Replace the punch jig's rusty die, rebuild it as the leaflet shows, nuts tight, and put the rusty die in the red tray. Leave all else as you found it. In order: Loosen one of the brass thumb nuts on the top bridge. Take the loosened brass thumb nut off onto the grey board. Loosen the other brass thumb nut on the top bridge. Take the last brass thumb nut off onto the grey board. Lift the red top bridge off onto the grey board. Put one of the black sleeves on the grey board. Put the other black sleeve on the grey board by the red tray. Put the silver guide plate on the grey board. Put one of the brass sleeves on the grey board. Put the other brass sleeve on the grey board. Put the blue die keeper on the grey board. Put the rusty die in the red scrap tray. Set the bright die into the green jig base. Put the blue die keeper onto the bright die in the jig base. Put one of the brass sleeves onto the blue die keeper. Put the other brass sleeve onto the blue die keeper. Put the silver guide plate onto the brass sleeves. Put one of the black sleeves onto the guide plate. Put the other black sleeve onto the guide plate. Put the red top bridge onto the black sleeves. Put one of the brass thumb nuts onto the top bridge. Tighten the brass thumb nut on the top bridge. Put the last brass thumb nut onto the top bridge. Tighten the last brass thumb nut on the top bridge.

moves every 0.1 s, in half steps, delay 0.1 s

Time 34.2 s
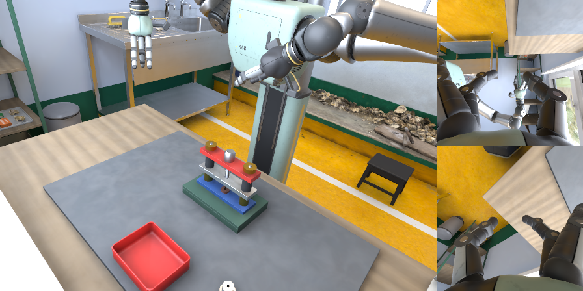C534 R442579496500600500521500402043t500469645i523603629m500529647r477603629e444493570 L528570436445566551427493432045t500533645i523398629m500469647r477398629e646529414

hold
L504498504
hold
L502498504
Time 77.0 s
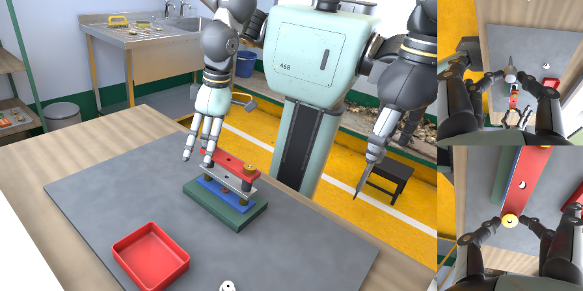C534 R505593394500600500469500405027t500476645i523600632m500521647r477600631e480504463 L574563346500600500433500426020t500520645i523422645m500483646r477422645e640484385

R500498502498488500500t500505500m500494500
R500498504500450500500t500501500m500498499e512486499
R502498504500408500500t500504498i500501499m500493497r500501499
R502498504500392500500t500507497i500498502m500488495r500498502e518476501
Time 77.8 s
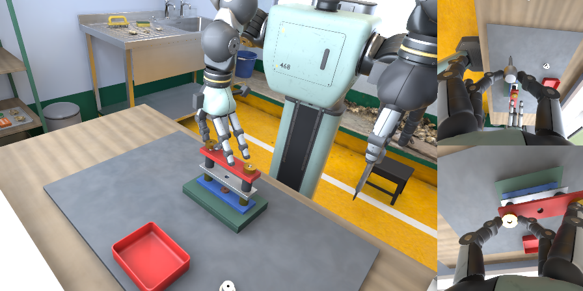C534 R506593394500600500584500446023t500478644i523592638m500519646r477592637e486496464 L574563346500600500433500426020t500520645i523422645m500483646r477422645e640484385

R500498504500384498500i500493504r500493504
R500498504500384498500i500494504r500493504
R500496504500386500500i500494504r500495503e528478500
R500496504500386500500i500494503r500494503e520486499
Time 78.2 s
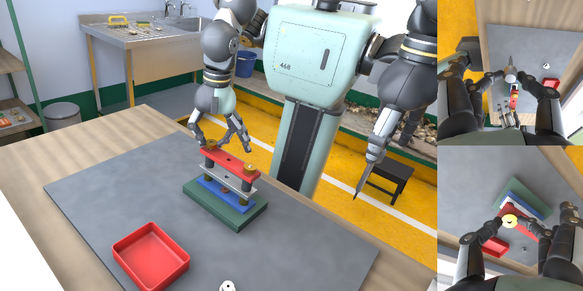C534 R506593395500600500596500529023t500478645i523586642m500519646r477585642e491491465 L574563346500600500433500426020t500520645i523422645m500483646r477422645e640484385

R500496504500386500500i500497501e504498498
R498496504500386498500e500502498
R498496504500384500500i500497501r500496502e500502498
R500496504500384500500e500502498
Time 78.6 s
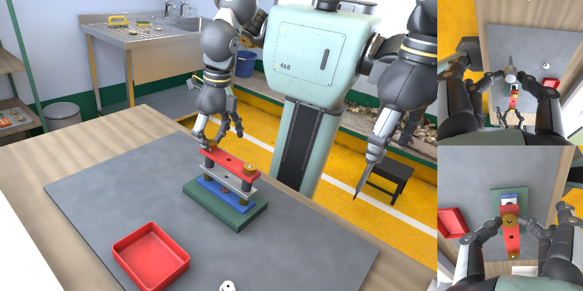C534 R505593395500600500550500586023t500478645i523582643m500519647r477581644e491490466 L574563346500600500433500426020t500520645i523422645m500483646r477422645e640484385

R500496504500388500500i500495502r500497501e504500498
R500496504500388498500e502500498
R500498504500384498500e502500498
R498498502500386500500e500502496
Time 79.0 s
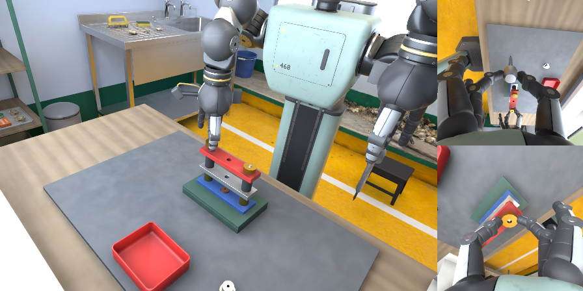C534 R505593395500600500469500595023t500478645i523578645m500519647r477577645e492490466 L574563346500600500433500426020t500520645i523422645m500483646r477422645e640484385

R500498502500384500500e498506496
R500498502500384498500
R500498504500386498500e502500498
R500498504498386500500e496506496
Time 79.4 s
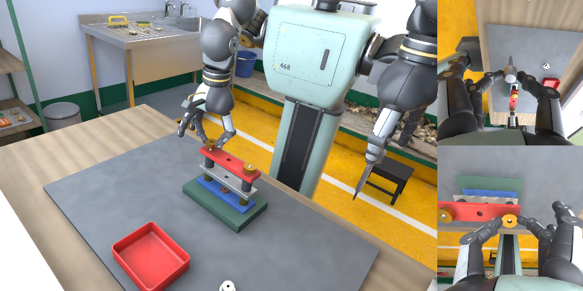C534 R505592395500600500408500539023t500478645i523578645m500519647r477578645e492489466 L574563346500600500433500426020t500520645i523422645m500483646r477422645e640484385

R500498502498386500500
R500498502500386500500
R500496504500394500500
R500496504500432500500
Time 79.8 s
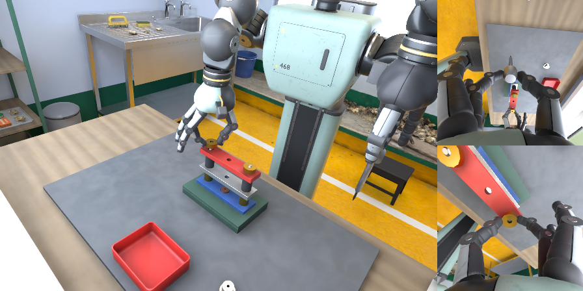C534 R505592394500600500412500452023t500478645i523578645m500519647r477578645e496487466 L574563346500600500433500426020t500520645i523422645m500483646r477422645e640484385

R500494504
hold
R500496504500500498500
hold
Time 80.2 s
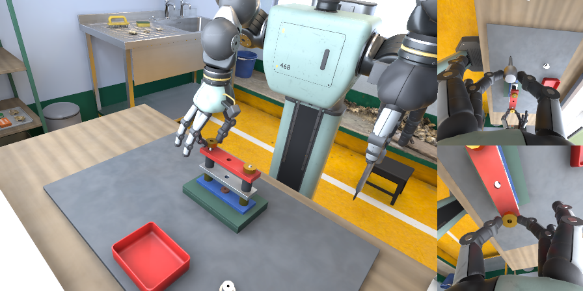C534 R505592395500600500414500448023t500478645i523578645m500519647r477578645e496486466 L574563346500600500433500426020t500520645i523422645m500483646r477422645e640484385

hold
R498482504500508500500
R492466506500518500500
R475470517500544502500
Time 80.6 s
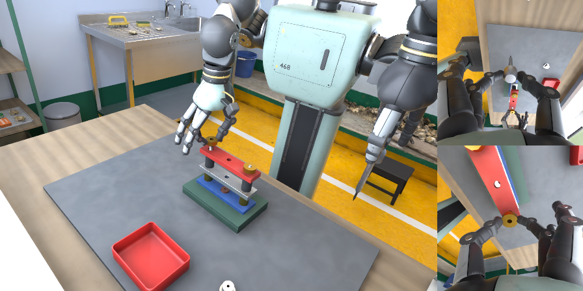C534 R505589395500600500411500454023t500478645i523578645m500519647r477578645e496485468 L574563346500600500433500426020t500520645i523422645m500483646r477422645e640484385

R455486528500572502500e455514520
R440502533498594500500e425536524
R430516538498606500500e411556525
R430528540500608500500e421558522
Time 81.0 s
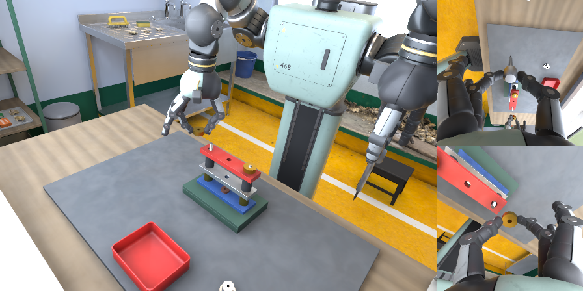C534 R491590402500600499404500527023t500478645i523578645m500519647r477578645e482491474 L574563346500600500433500426020t500520645i523422645m500483646r477422645e640484385

R438536537502608500500
R444542535500612500500
R450550531500610502500
R453558529500610502500
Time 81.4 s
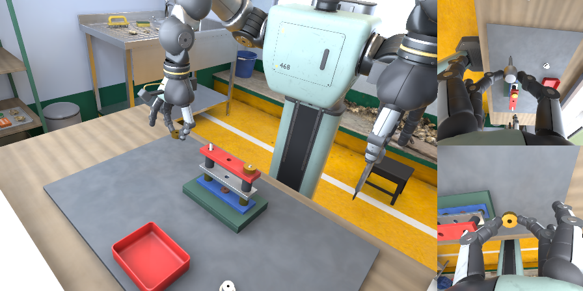C534 R479600409500600500455500589023t500478645i523578645m500519647r477578645e469502480 L574563346500600500433500426020t500520645i523422645m500483646r477422645e640484385

R459564524500610502500e464552506
R469570520500610502500e468554502
R477572515500608500500e472558498
R485574511500608500500e476562493
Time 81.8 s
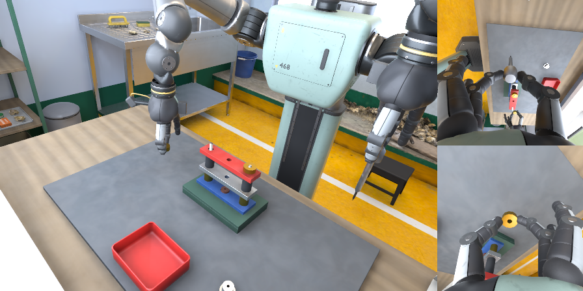C534 R473614413500600500525500597023t500478645i523578645m500519647r477578645e462514481 L574563346500600500433500426020t500520645i523422645m500483646r477422645e640484385

R492572506500602502500e479560491
R498558504498566502500e487546489
R500536502498524500500
R500516502
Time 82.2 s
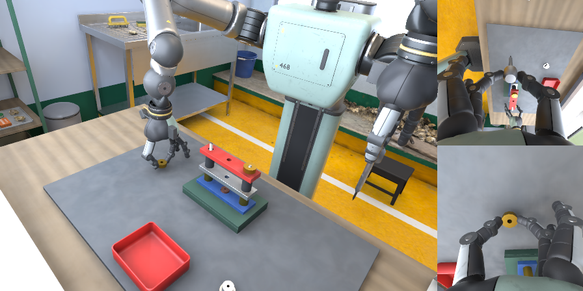C534 R471627413500600500568500573023t500478645i523578645m500519647r477578645e458524480 L574563346500600500433500426020t500520645i523422645m500483646r477422645e640484385

R502502502
R502498502
hold
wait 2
Rt500504498m500494498
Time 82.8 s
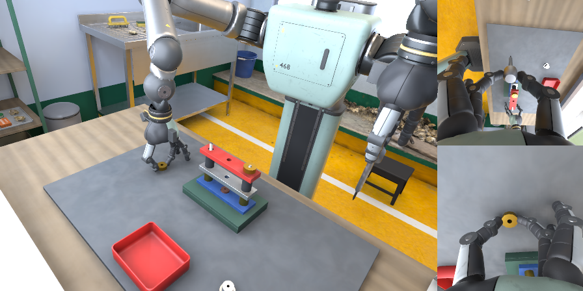C534 R471627413500600500568500573023t500478645i523578645m500519647r477578645e458524480 L574563346500600500433500426020t500520645i523422645m500483646r477422645e640484385

Rt500499500m500499500
Rm500501500
Rt500499500
Rt500499500m500501500
R500494502t500499500
R502468502t500495500i500502499m500505500r500502499
